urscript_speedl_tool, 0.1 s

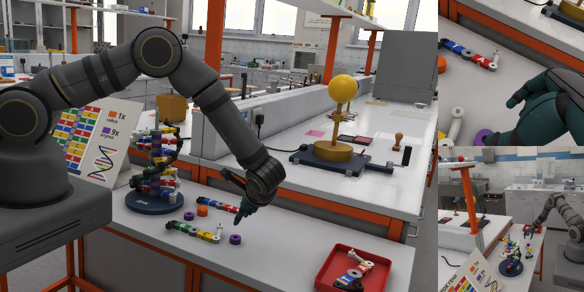R 88 417 847, -37 90 22, 51 0 86, 24, tips 13 14 105, 13 64 105, 5 37 62. Base. Camera 487, 2 27 96, 100 -7 0

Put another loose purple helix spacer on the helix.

speedl(in_tool([-0.011, 0.000, 0.006, 0.00, 0.00, 0.00]), a=5)
rq_move(180)
set_thumb([0.000, 0.000, 0.000])
set_index([0.000, 0.000, 0.000])
set_middle([0.000, 0.000, 0.000])
set_base([0.000, 0.000, 0.00])
